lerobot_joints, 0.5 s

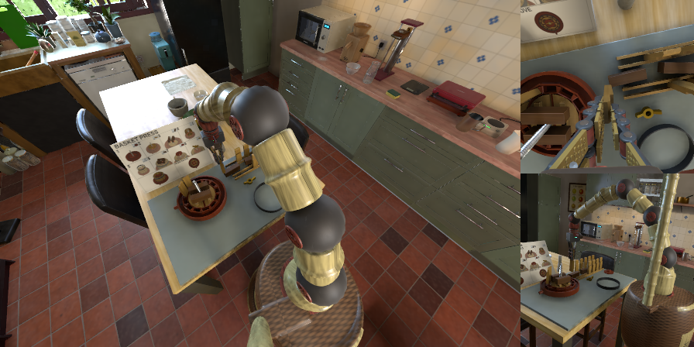R joints -15 25 20 80 0 55 8, 657 174 205, -1 0 -100, 12 -99 0, 9. Torso joints 356. Base. Camera 48 171 911, 53 -19 -83, -33 -94 0
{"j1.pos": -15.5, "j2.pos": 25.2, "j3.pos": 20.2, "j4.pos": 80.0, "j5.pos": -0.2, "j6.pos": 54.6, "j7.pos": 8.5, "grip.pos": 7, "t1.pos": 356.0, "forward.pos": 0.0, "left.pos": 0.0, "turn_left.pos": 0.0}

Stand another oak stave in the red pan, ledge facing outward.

{"j1.pos": -20.7, "j2.pos": 26.7, "j3.pos": 19.4, "j4.pos": 77.6, "j5.pos": -0.1, "j6.pos": 56.2, "j7.pos": -23.5, "grip.pos": 0, "t1.pos": 356.0, "forward.pos": 0.0, "left.pos": 0.1, "turn_left.pos": 0.0}
